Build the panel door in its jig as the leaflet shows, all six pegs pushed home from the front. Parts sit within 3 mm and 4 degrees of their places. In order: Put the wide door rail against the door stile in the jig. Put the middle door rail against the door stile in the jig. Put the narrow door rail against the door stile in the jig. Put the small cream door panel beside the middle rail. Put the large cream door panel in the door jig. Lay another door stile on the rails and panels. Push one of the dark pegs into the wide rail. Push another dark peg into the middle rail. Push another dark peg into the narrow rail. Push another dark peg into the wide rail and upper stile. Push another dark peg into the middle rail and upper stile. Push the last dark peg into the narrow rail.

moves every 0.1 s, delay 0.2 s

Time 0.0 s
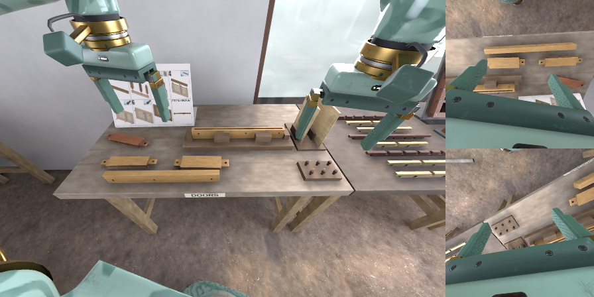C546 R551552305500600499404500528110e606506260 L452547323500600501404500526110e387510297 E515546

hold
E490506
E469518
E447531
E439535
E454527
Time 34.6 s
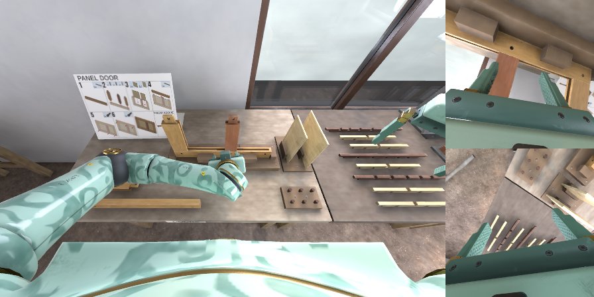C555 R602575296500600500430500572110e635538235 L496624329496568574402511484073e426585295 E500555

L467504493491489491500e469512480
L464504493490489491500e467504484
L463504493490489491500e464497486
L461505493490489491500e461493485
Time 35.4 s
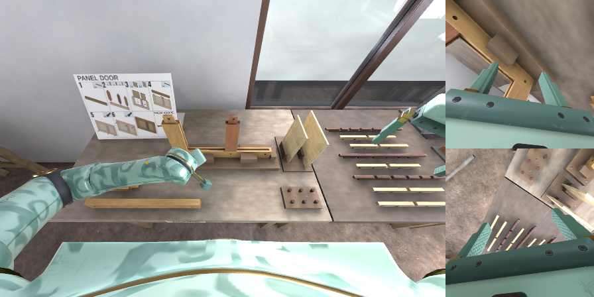C555 R602575296500600500430500572110e635539235 L461628322499588548422529445073e394584280 E500555

L457506493490489491500e462478474
L456505493490489491500e465475473
L456506493490489491500e468473472
L457506493490489491500
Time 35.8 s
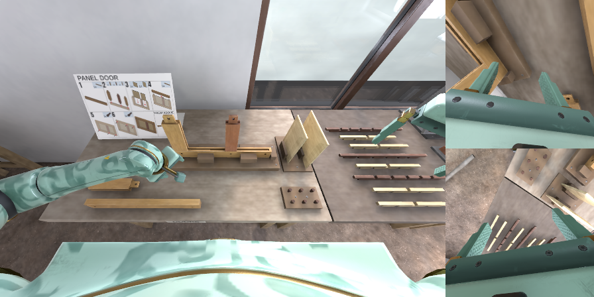C555 R602575296500600500430500572110e635538235 L444630320505593536435530430073e376574269 E500555

L459505494490489490503
L460506494490489490500
L460506494490489491500
L462506494491489491500
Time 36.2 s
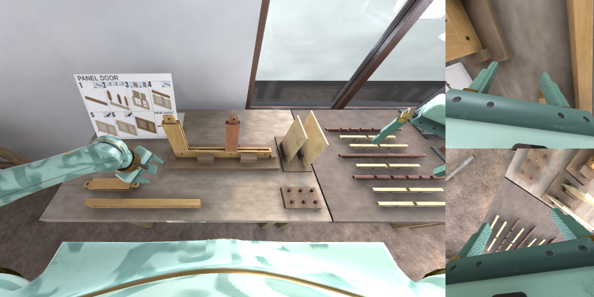C555 R602576296500600500430500572110e635539235 L425633317514596523453527416076e365563257 E500555

L464505495491489491500
L467505495490489491500
L469505495490489490500
L472505495490489490500
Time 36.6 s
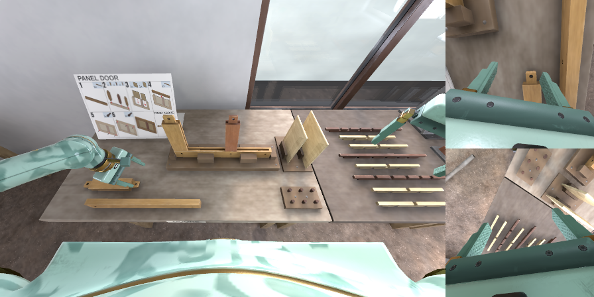C555 R602576296500600500430500572110e635539235 L409636315525596512472519406076e361555251 E500555

L476505495490490491500
L479505496491490491500
L483505497492490491500
L489503498493492493500
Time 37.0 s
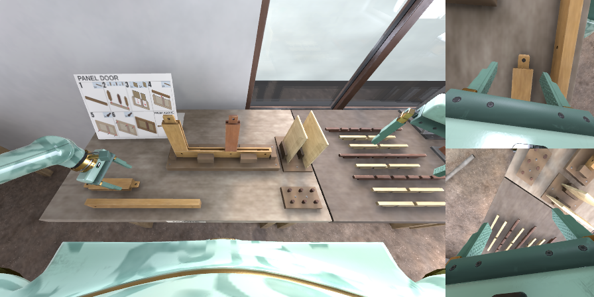C555 R602576296500600500430500572110e635538235 L398638313538592503490508401076e361554249 E500555

L493502498495494495500
hold
hold
hold
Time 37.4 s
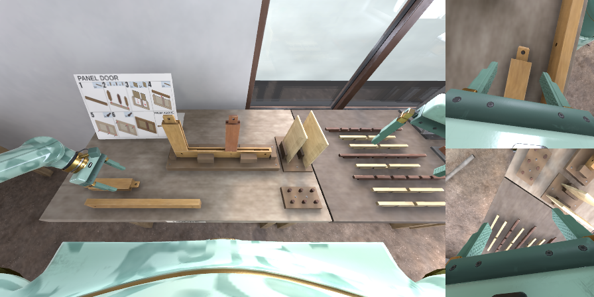C555 R602576296500600500430500572110e635538235 L394639312546589500499501400076e361555249 E500555

L500500500
L500502500
L500510498499500501500
L501520497
L501524498
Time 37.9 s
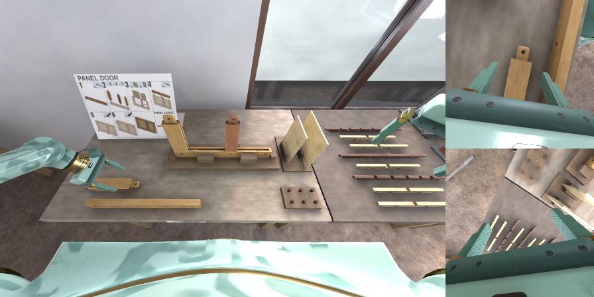C555 R602576296500600500430500572110e635538235 L394641312545589500499500400076e361556250 E500555

L500523499
L500517500
L500510500500500500460
L500504500500500500460
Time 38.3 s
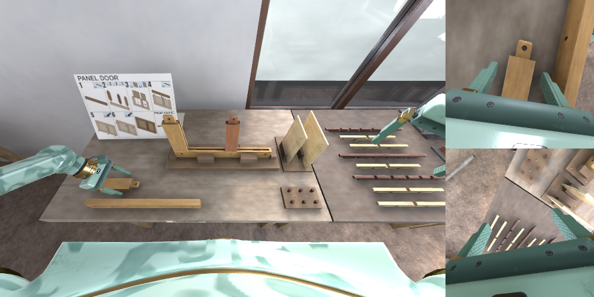C555 R602576296500600500430500572110e635538235 L394651311545589499499500400076e364562252 E500555

L500501500500500500460
L500501500500500500490
L500501500500500501490
L500501500500500501490
L500501499500500500500
